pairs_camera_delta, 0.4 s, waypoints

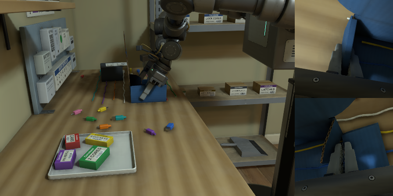R -44 -78 1256, -57 79 22, -8 -32 94, 5. L -18 -10 1060, -54 81 23, -9 -33 94, 9. Base. Camera 371, -2 -94 -33

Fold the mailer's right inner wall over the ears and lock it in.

R: position x=+10 y=-40 z=-11 rotation rx=+0.1 ry=+1.8 rz=-5.2 grip=+4 | L: position x=-3 y=+11 z=+5 rotation rx=-0.1 ry=-1.0 rz=+2.8 grip=-3 | base forward=+0 left=+0 turn_left=+0.0
